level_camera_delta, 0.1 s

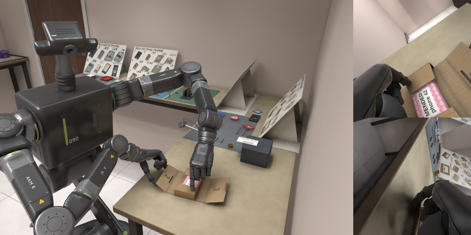R -57 616 782, 57 77 -28, 48 -4 88, 51, tips 15 2 124, 16 92 125, 6 43 74, -10 40 66, -21 39 59. L 74 593 732, -1 100 -1, 34 1 94, 57, tips 15 2 124, 15 -97 126, 6 -44 71, -10 -41 62, -21 -40 57. Base. Camera 633, 0 43 90, 100 0 0

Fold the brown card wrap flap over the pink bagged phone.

R509490496513506493499t500500500i500500500m500500500r500500500l500500500 L500504500499500500498t500498500i500500500m500500500r500500500l500500501 B500500500
